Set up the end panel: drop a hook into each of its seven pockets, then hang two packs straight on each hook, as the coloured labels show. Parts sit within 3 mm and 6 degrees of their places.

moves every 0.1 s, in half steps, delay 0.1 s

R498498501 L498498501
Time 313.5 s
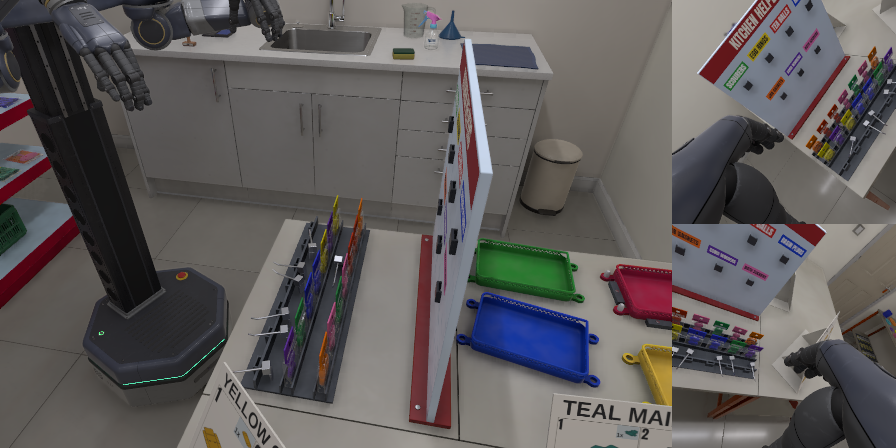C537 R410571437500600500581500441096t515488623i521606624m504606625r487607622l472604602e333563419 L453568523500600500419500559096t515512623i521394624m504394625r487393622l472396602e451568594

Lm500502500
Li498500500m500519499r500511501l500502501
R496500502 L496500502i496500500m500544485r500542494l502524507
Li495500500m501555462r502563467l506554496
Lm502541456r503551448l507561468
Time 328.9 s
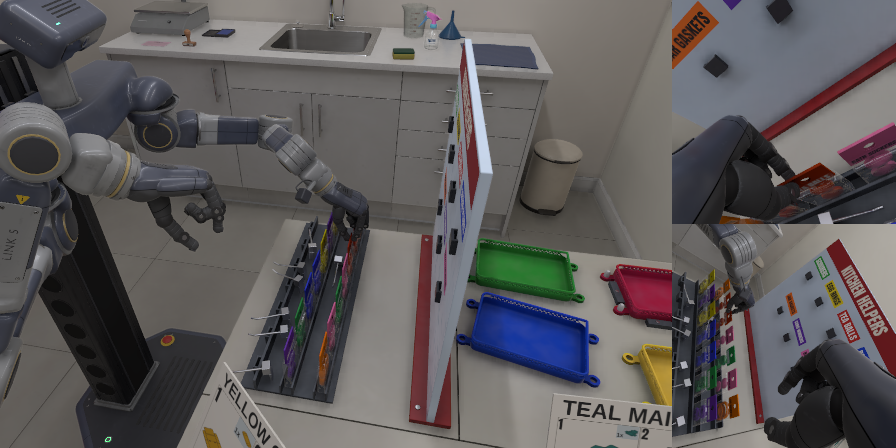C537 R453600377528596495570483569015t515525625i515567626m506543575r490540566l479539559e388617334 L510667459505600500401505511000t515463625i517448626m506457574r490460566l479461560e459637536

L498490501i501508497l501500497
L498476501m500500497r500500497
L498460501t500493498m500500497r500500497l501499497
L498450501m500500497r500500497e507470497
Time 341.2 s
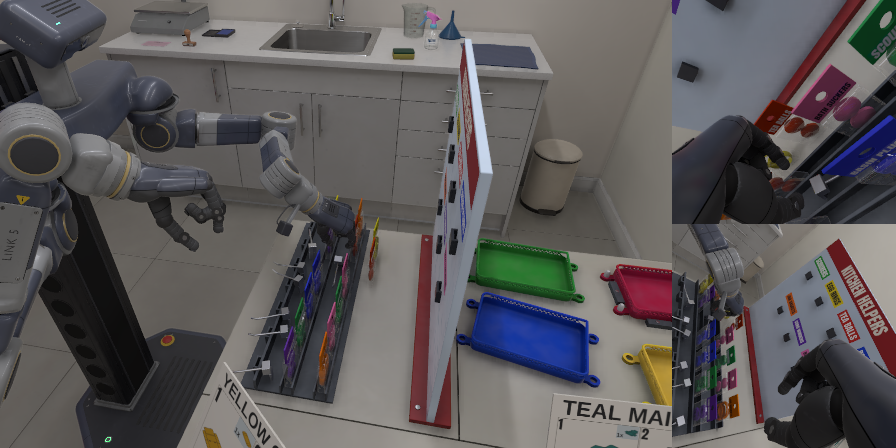C537 R453600377528596495570483569015t515525625i515567626m506543575r490540566l479539559e388617334 L502676460507595531402500522015t515475624i515432626m507457574r490460566l479461560e463634529

L499516503
hold
hold
hold
L499510503501502502500
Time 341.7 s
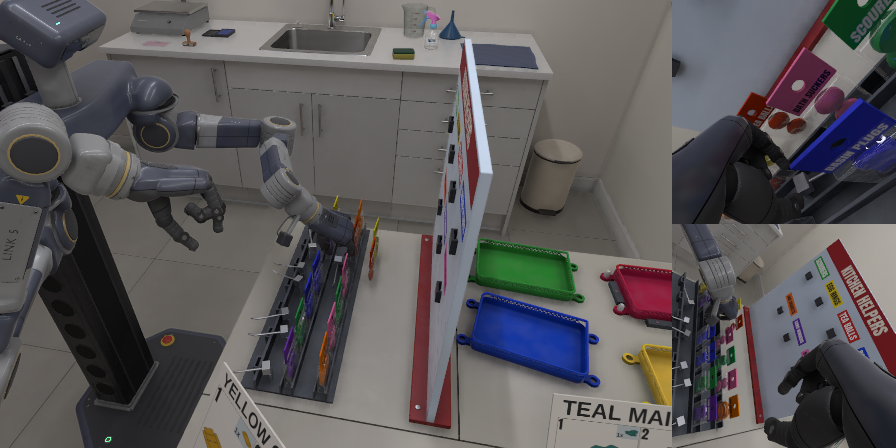C537 R453600377528596495570483569015t515525625i515567626m506543575r490540566l479539559e388617334 L502681460507595531402500522015t515475624i515432626m507457574r490460566l479461560e462637529

L497522504503502501500
L497524504
L499518503500500500500
L499510503
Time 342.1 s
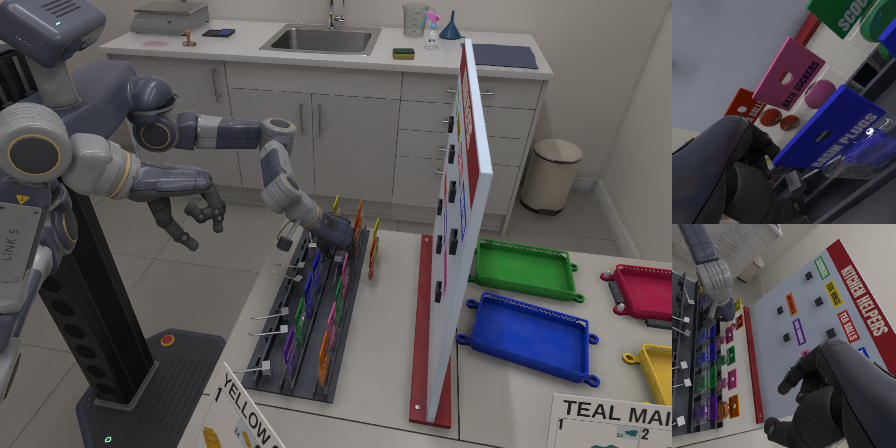C537 R453600377528596495570483569015t515525625i515567626m506543575r490540566l479539559e388617334 L502684461507595532403499523015t515475624i515432626m507457574r490460566l479461560e461638529

L499504503
hold
hold
Lt500496500i500505500
hold
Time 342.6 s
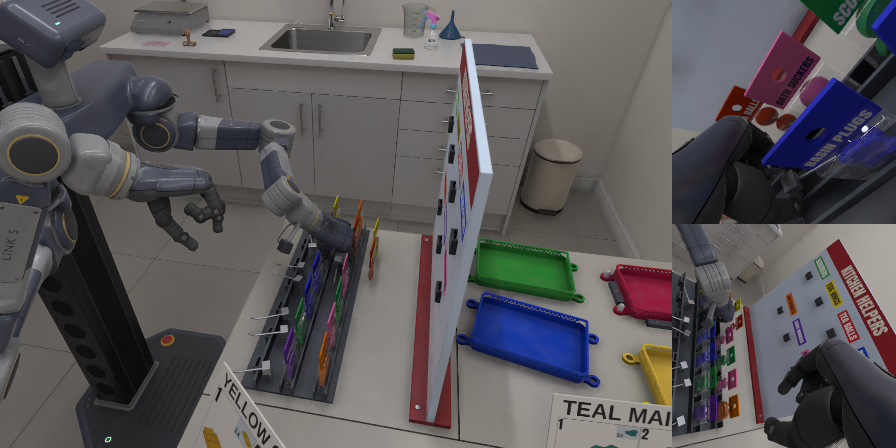C537 R453600377528596495570483569015t515525625i515567626m506543575r490540566l479539559e388617334 L502686461507595532403499523015t515475624i515432626m507457574r490460566l479461560e461639529

Lt499496500i500506500
Lt500496500
Li501506499l500500499
Lt501493498i502510497m500500498r500500497l500500498
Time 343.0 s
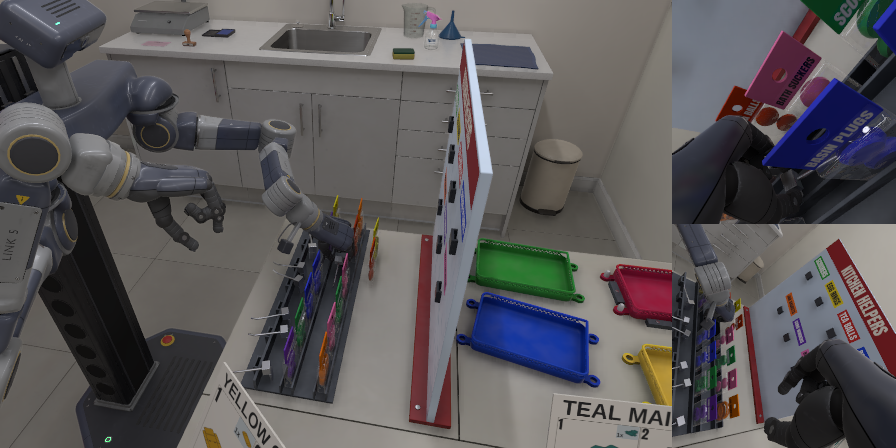C537 R453600377528596495570483569015t515525625i515567626m506543575r490540566l479539559e388617334 L502686461507595532403499523008t515470624i515436626m507457574r490460566l479461560e461639529

L498492501t501492498i502511497m500500497l501500497
L498474501t501493498i501508498m500500497r500500497e505482497
L498454501t500496499i500504499m500500497r500500497l501500497e507474497
L496440502500502500500i500503499m500500497r500500497e507468501
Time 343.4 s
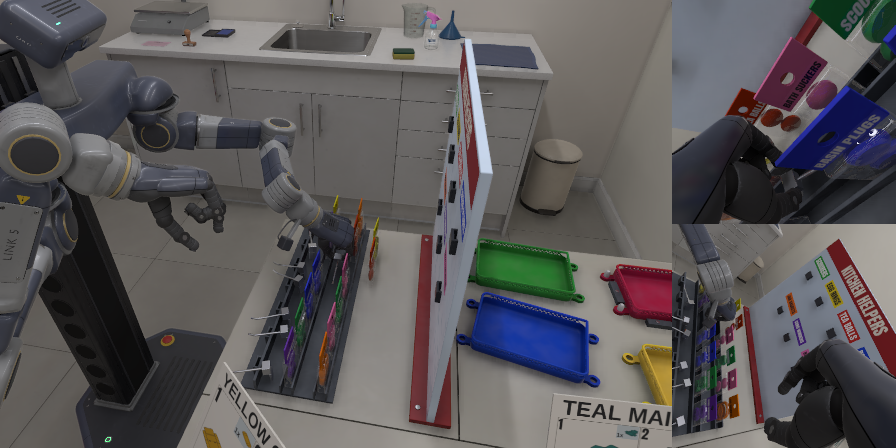C537 R453600377528596495570483569015t515525625i515567626m506543575r490540566l479539559e388617334 L502682461506595532403499523007t515469624i516439625m507457571r490460563l479461557e462638529

L495424504501506497500r500499498l500499498
L496408506502510495500t500496499m500499498
L494398505502514495500
L492392506502516495500e502444513
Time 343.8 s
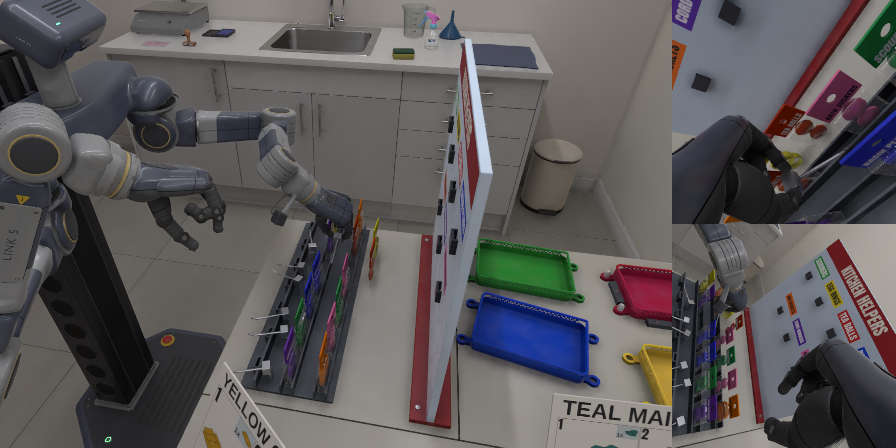C537 R453600377528596495570483569015t515525625i515567626m506543575r490540566l479539559e388617334 L502665461511594532404501528007t515470624i515438625m507456568r490459560l479460555e463630530

L497398508504520494500e500440513
L505408506506528490500i501505499
L515426504506532490500t501495499r500499499
L522448505506534490500m500500499l500499499
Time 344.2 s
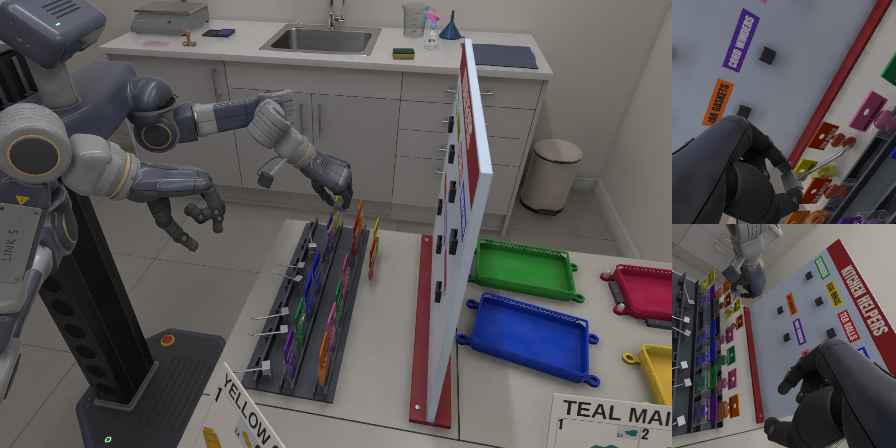C537 R453600377528596495570483569015t515525625i515567626m506543575r490540566l479539559e388617334 L502644462522592532411506545008t515470624i516438625m507456567r490459560l479460554e463618533

L527466505505534488500t500496499i500504499l500499500
L527478505505534488500m499500500
L529484504507534488500t500495499i500505499
L531488505507534488500t501494499i501506499e487504528
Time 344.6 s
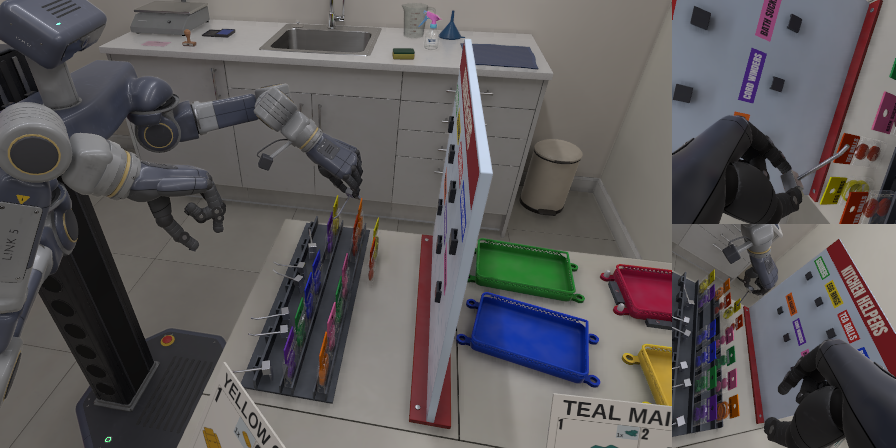C537 R453600377528596495570483569015t515525625i515567626m506543575r490540566l479539559e388617334 L509637463537588529426509567008t515470624i515438626m506456567r490458560l479459554e460617539

L530494503506536490500t501493498i501507498m500500499l500500499
L530496503506536490500t500494499r499500499
L533498504505534488500t500496499i501505498
L533500504505534488500i500504499m500500501r499500500
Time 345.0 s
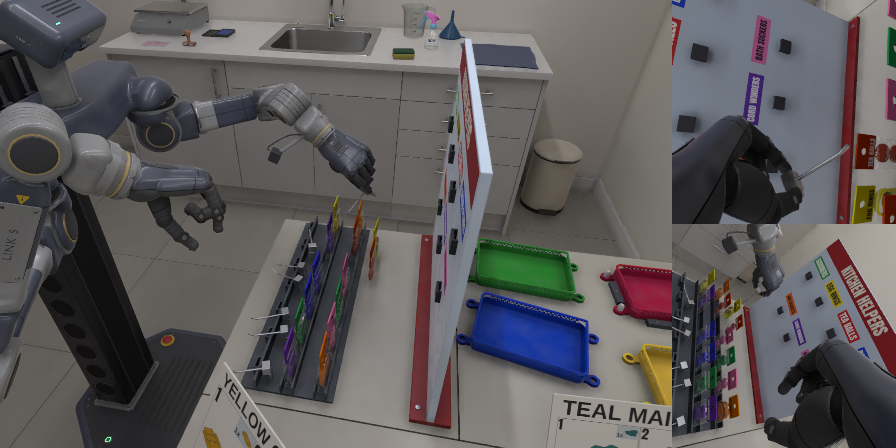C537 R453600377528596495570483569015t515525625i515567626m506543575r490540566l479539559e388617334 L517635463551583522447510584007t515470624i515439626m506456566r490458559l478459554e458619544

L533502504507534488500t500497499i500503499r500500501l501501501
L533500504507536488500t500494499i500505499m500500502
L533500504505536488500m500500501
L533500504505534488500t501493499i501506499
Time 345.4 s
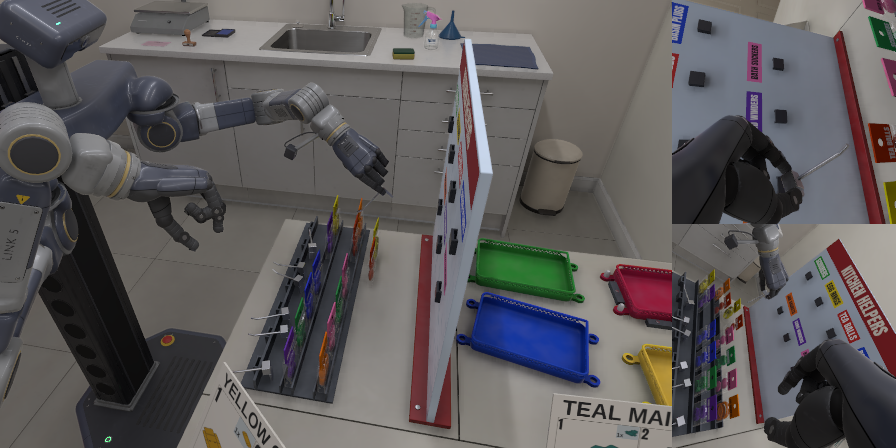C537 R453600377528596495570483569015t515525625i515567626m506543575r490540566l479539559e388617334 L525635463562577511472509596007t515470624i515438626m506456568r490459560l479460554e456623547

L536500505507534488500t501495499i501505499m500500499l500499500
L536500505507536488500t500497499
L535502503508536489500t500498499i500504499m500500501r500500501l500500501e506512486
L538500501508534489500i500503499m500500502r500500502e513504476
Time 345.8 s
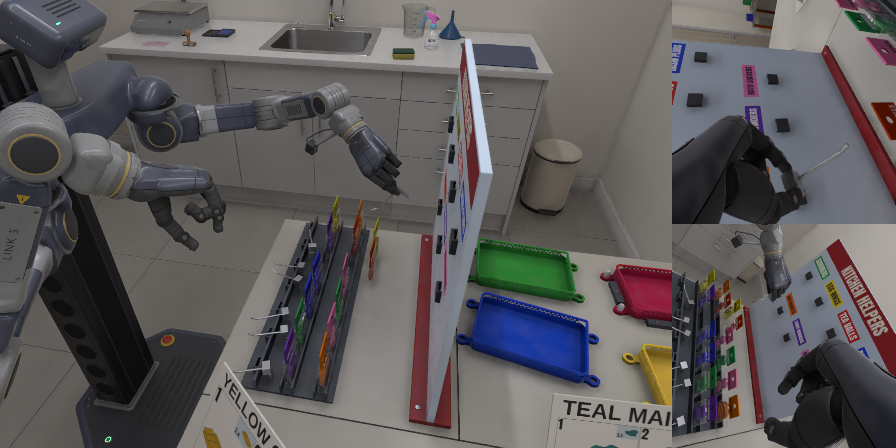C537 R453600377528596495570483569015t515525625i515567626m506543575r490540566l479539559e388617334 L534636463570572497498506600007t516470624i516438626m506456567r490459560l478459554e456627547

L545498500506530490500t500498499m500500503l501501502e516504468
L550500498505524491500t500498500m500500503r500501502e520500459
L547500495504516494500l500500502
L538498495t500494499i501505499l500500501
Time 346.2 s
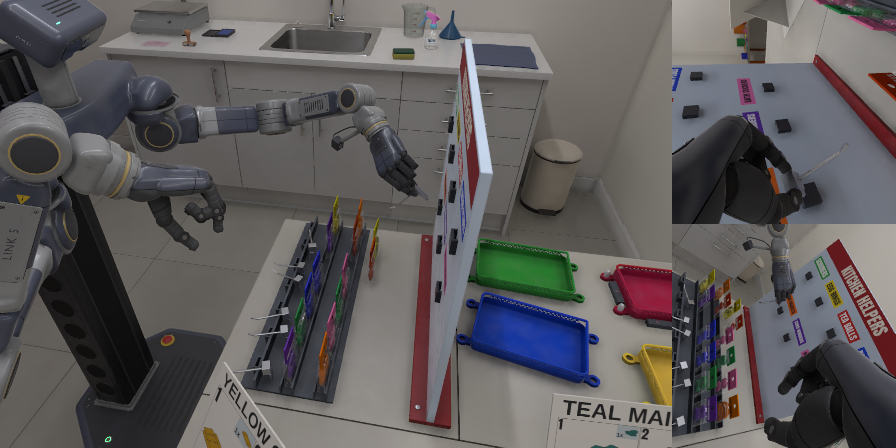C537 R453600377528596494570483569015t515525625i515567626m506543575r490540566l479539559e388617334 L543636462572568486517501598008t515470624i515438626m506456570r490459562l479460556e459628541

L522498496t500495499i500504499m500500499r500500499l500500499
L508498498t500496499
Lt500497499i500503499
Lt500498499r500500501l501500501
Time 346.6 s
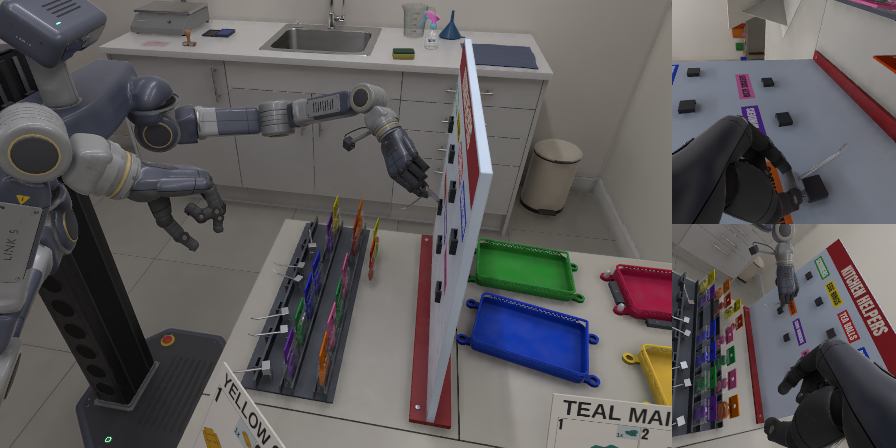C537 R453600377528596495570483569015t515525625i515567626m506543575r490540566l479539559e388617334 L549636461572567485521500598008t515470625i515438626m506456570r490460562l478460556e461627535

Lm500500501
L503498501502500499500i500502500
L510496497504500498500t500494499i500504499
L512494497504498494500m500500499r500499499l500500499
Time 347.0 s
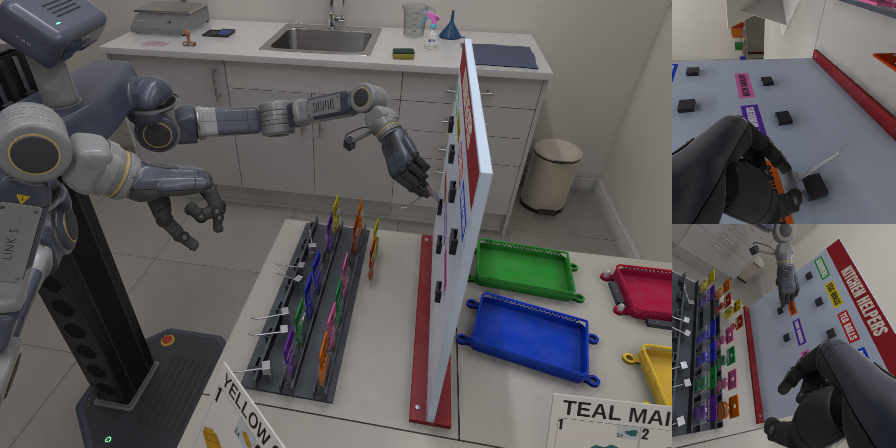C537 R453599377528596494570483569015t515525625i515567626m506543575r490540566l479539559e388617334 L549636461573567485520500598008t515470624i515438626m507456571r490460563l479460557e462626535

L508494498501498488500t500495499
L504494500497500486500i501505499m500500498r500499498
L504492500497500486500t500497499i500504499r500500499
L509488500i500503499
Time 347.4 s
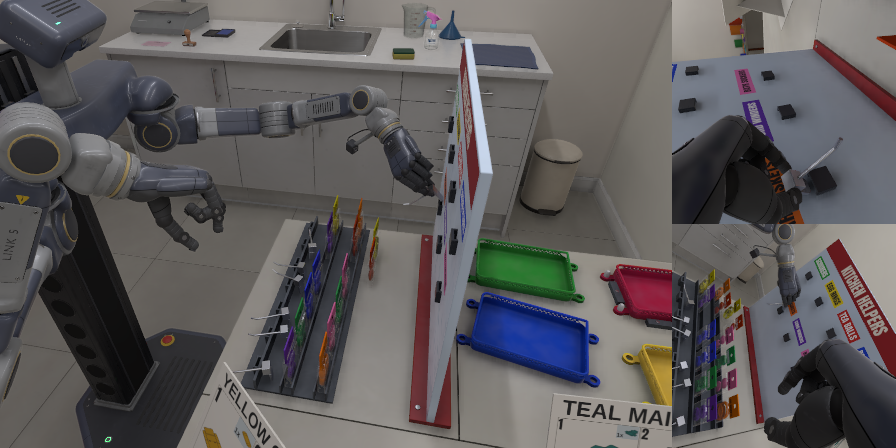C537 R453600377528596495570483569015t515525625i515567626m506543575r490540566l479539559e388617334 L552634460578561486520498598007t515469624i515438626m507456569r490459561l479460556e462627534

L513486498498500496500t500498499m500500501r500500501
L513488496t500498500m500500502l500500501
L514494497t500495499i500504499r500500501
L511498499t501494499i501504499m499500500
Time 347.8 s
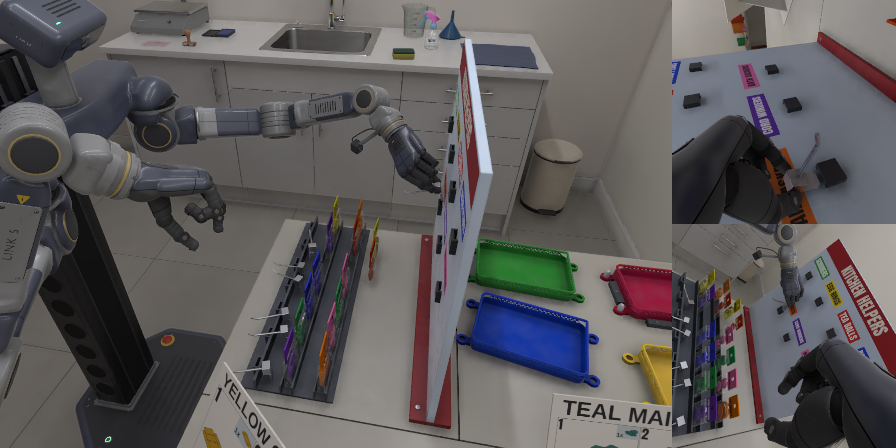C537 R453600377528596495570483569015t515525625i515567626m506543575r490540566l479539559e388617334 L555632460580559486519498598008t515470624i515438626m507456570r490459562l479460556e462627533

L504500500m500500499r500500499l500500499
Lm500500498
Lt500495499
hold
L498498501499502498500
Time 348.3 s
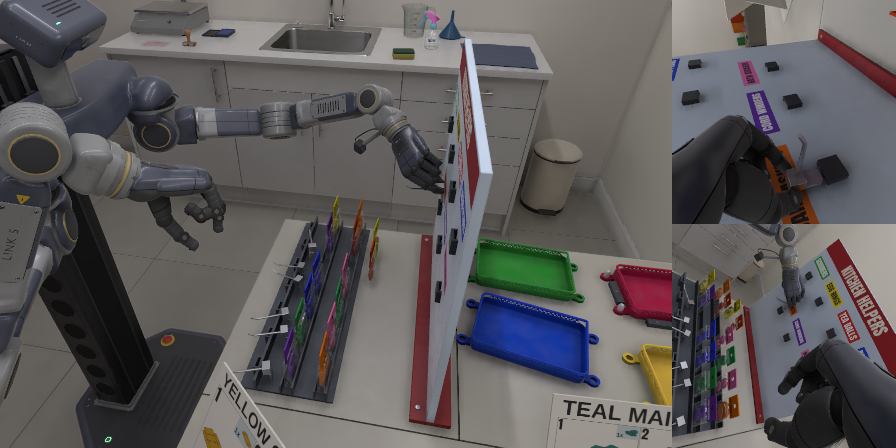C537 R453600377528596495570483569015t515525625i515567626m506543575r490540566l479539559e388617334 L557632459580559485520498598007t516470624i516438626m506456569r490459561l478460556e463626531

L499498503497504495500t500496499i500504499
L497502504497504495500t500497499i500503499
L497510504498504496500m500500501
L498514501498502501500r500500501l501500501
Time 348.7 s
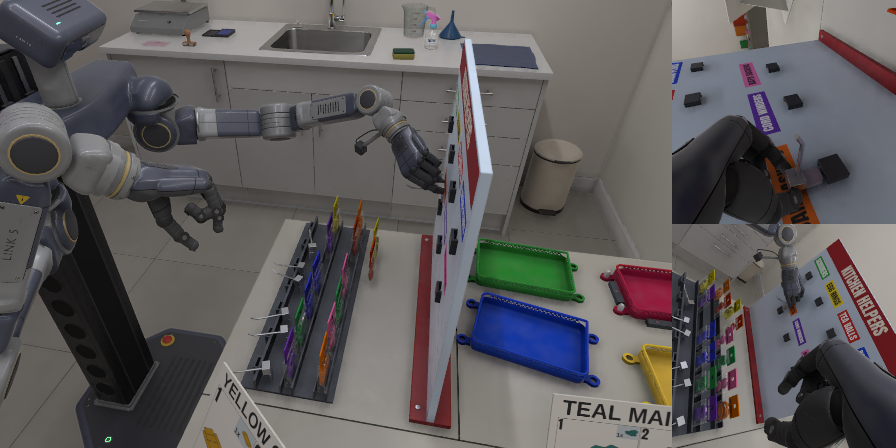C537 R453600377528596495570483569015t515525625i515567626m506543575r490540566l479539559e388617334 L557632459581557483521498598007t515470624i516438626m506456569r490459561l478460556e463628531

L500516500501500506500t500494499i500505499
L500516500503500510500r499500500l501500500
L503514501503500510500m500500499
L503510501501500506500t500496499r500500499l500499499
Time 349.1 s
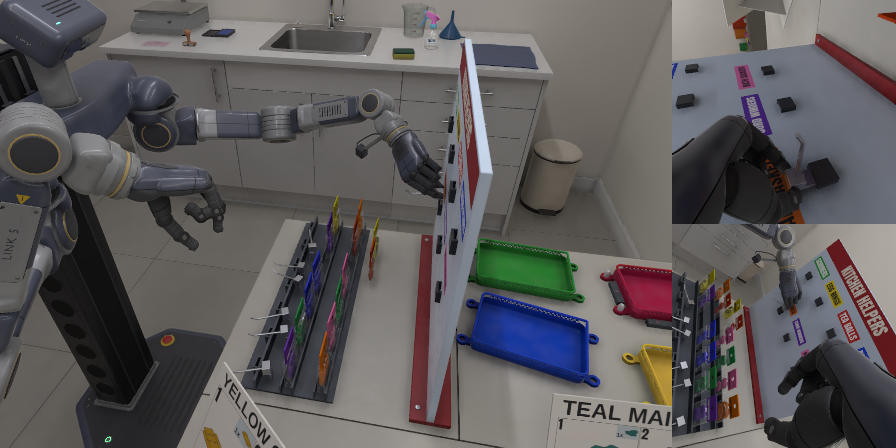C537 R453599377528596495570483569015t515525625i515567626m506543575r490540566l479539559e388617334 L557636459578559483523499597007t516469624i515438626m507456570r490459562l479460557e463628530

hold
hold
L501504502501500502500t500497499i500503499
Lt500499500i500501500
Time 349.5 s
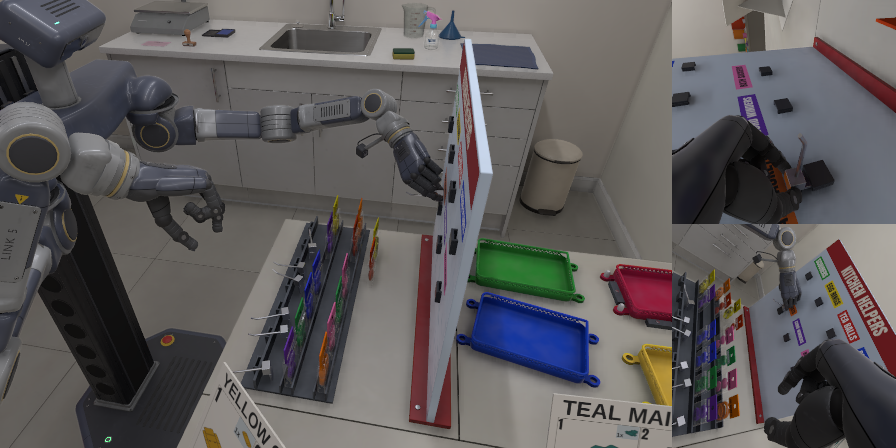C537 R453599377528596494570483569015t515525625i515567626m506543575r490540566l479539559e388617334 L557637459577562483523499597007t515469624i515438626m507456569r490459561l479460556e463628529

Lt500501500i500499500
Lt500502500i500498500
L501500502t500504500i500497500
Lt500505500i500496500
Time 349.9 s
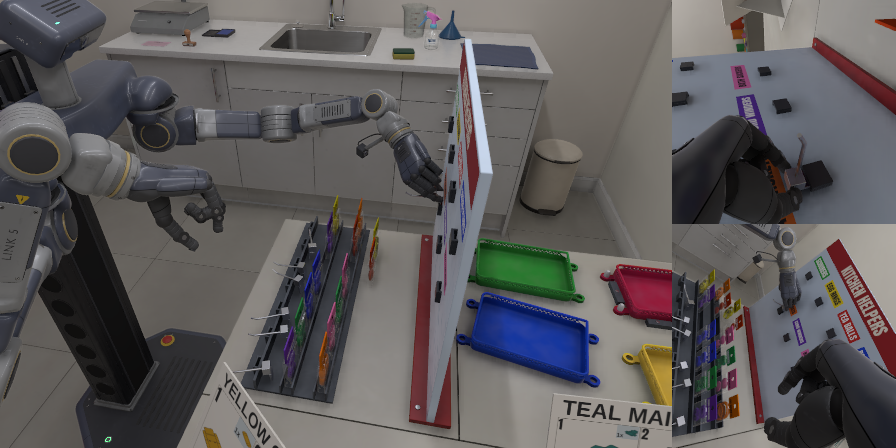C537 R453600377528596495570483569015t515525625i515567626m506543575r490540566l479539559e388617334 L557637459576562483523499597008t516470624i515437626m507456569r490459561l479460556e463628529

Lt499507500i500494499m500500502r500500502l500500502
Lt498507500m500501503r500501503l500501503
Lt498506501m500501504
Li499500500m500500502r500500502l500501502
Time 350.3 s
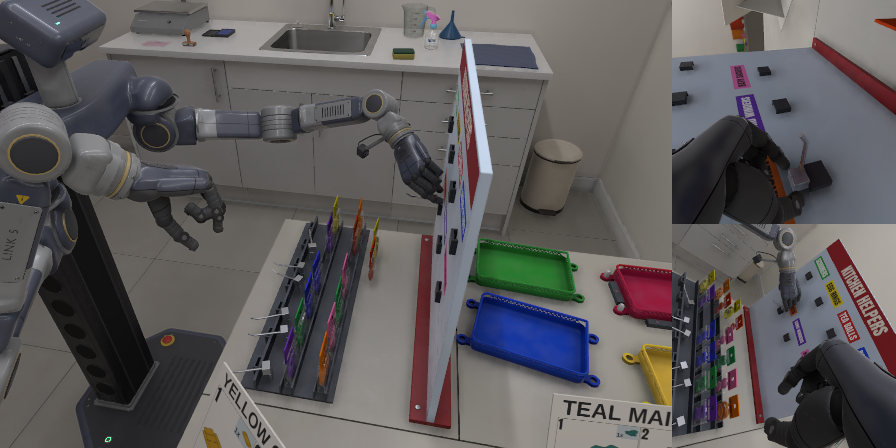C537 R453600377528596495570483569015t515525625i515567626m506543575r490540566l479539559e388617334 L557638459576562483523499597015t517474624i515432625m507456570r490459562l478460557e463628529

Lt497504501m500500502r500500502
hold
Li500502500
hold
L499498503t496503500
L487488506e497494512
L469478510e491494531
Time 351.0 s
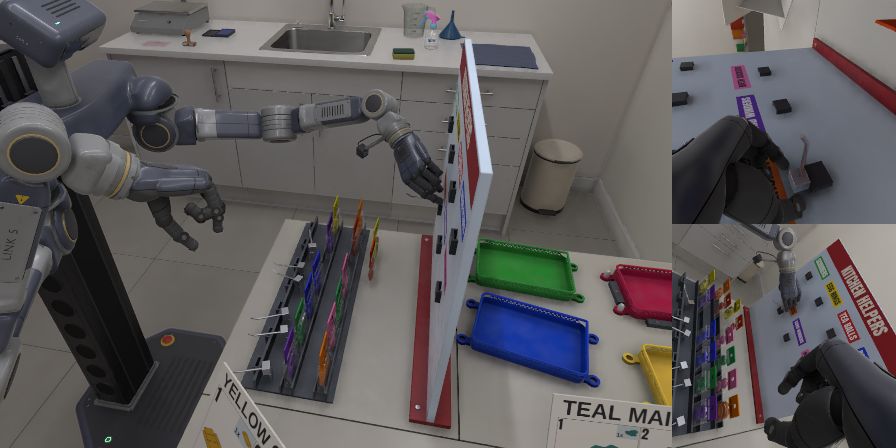C537 R453600377528596495570483569015t515525625i515567626m506543575r490540566l479539559e388617334 L557637459576562483523499597017t516477624i515432625m507457573r490460566l478461559e463628529

L443476515t500498500e482502551
L421480516t502496500
L404490513497502499500
L394502507496502495500e460532568
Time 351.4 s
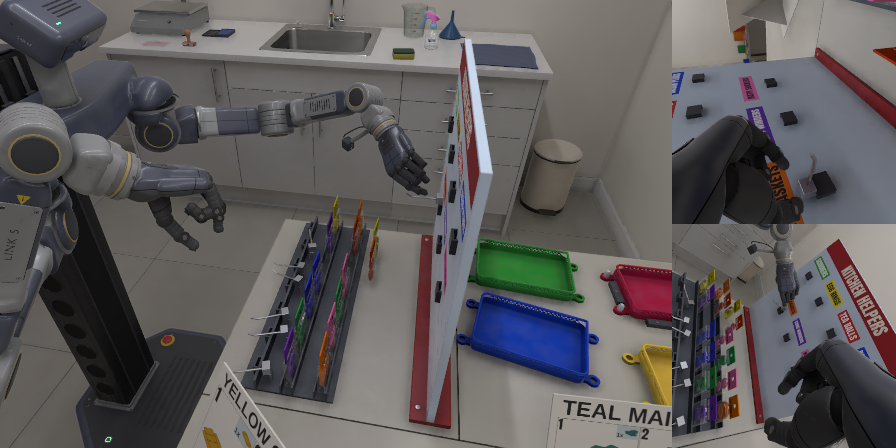C537 R453600377528596495570483569015t515525625i515567626m506543575r490540566l479539559e388617334 L548634461577562483522499597018t513478624i515432625m507457573r490460566l478461559e460628539

L396520488492500488500e456546559
L400532469487500482500e457558543
L402536454488498484500e464558526
L405536451493494490500
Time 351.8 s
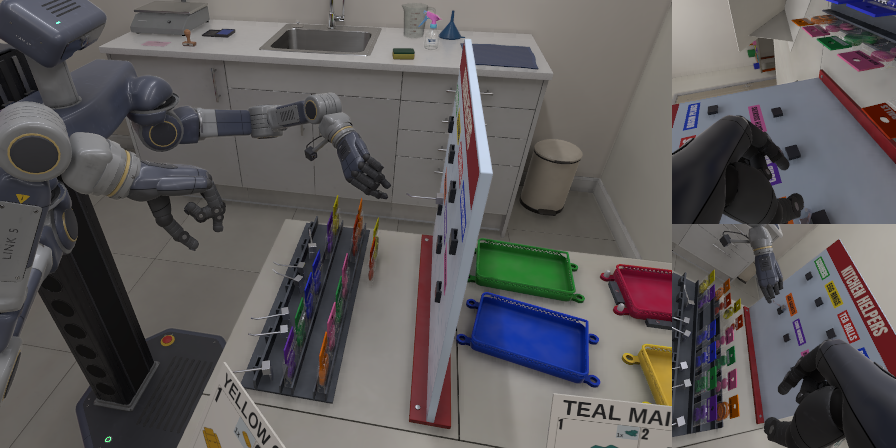C537 R453599377528596495570483569015t515525625i515567626m506543575r490540566l479539559e388617334 L524636459582554480522503597016t515475624i515432625m507457573r490460566l478461559e450638552

L406534448499490498500
L406536448504484505500
L409538446507480510500
L416540445507478510500
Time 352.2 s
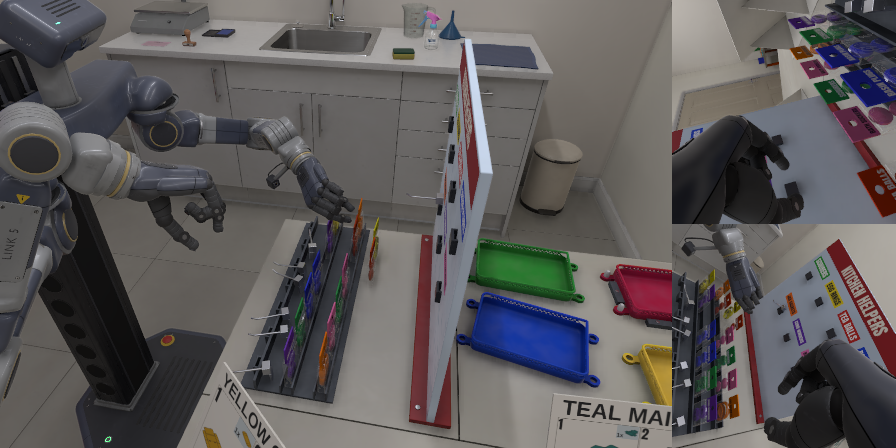C537 R453599377528596494570483569015t515525625i515567626m506543575r490540566l479539559e388617334 L504645448585551485515503599016t515475624i515432625m507457573r490460566l478461559e449646550

L424548444504480509500
L427552442502482504500
L429558441500484500500
L431562440499484498500
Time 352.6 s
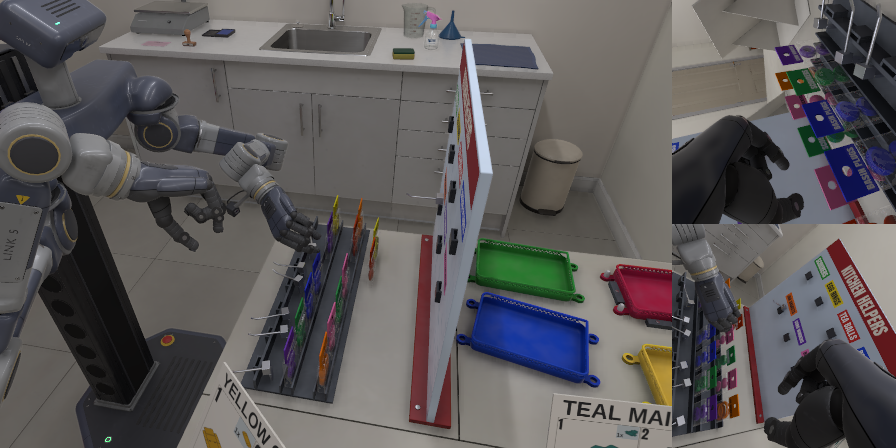C537 R453600377528596494570483569015t515525625i515567626m506543575r490540566l479539559e388617334 L487655436582557500500500600016t515475624i515432625m507457573r490460566l478461559e454653533

L434562438501486497500e498534410
L437562439500488496500e493528412
L447562450498488496500e486528427
L461560461498490496500
